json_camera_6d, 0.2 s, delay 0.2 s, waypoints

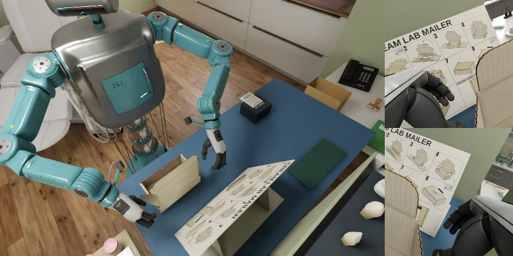R -151 278 739, 35 37 86, 64 58 -51, 39, tips 15 20 124, 21 74 125, 4 74 125. L 66 131 843, -25 78 57, -63 -58 51, 40, tips 15 -19 124, 21 -74 125, 4 -74 126. Base. Camera 898, -6 -63 -77
{"right": {"position": [-0.151, 0.278, 0.739], "rotation": [0.683, -0.729, 0.031, 0.639, 0.577, -0.510], "gripper": 0.039, "thumb": [0.015, 0.020, 0.124], "index": [0.021, 0.074, 0.125], "middle": [0.004, 0.074, 0.125]}, "left": {"position": [0.066, 0.131, 0.843], "rotation": [-0.733, 0.234, -0.639, -0.633, -0.579, 0.514], "gripper": 0.040, "thumb": [0.015, -0.019, 0.124], "index": [0.021, -0.074, 0.125], "middle": [0.004, -0.074, 0.126]}, "base": [0.000, 0.000, 0.000]}

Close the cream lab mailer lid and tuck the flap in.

{"right": {"position": [-0.146, 0.248, 0.761], "rotation": [0.686, -0.727, 0.014, 0.632, 0.586, -0.507], "gripper": 0.040, "thumb": [0.015, 0.019, 0.124], "index": [0.021, 0.075, 0.125], "middle": [0.004, 0.074, 0.125]}, "left": {"position": [0.029, 0.128, 0.846], "rotation": [-0.730, 0.206, -0.652, -0.626, -0.585, 0.516], "gripper": 0.041, "thumb": [0.015, -0.019, 0.124], "index": [0.021, -0.074, 0.125], "middle": [0.004, -0.075, 0.125]}, "base": [0.000, 0.000, 0.000]}
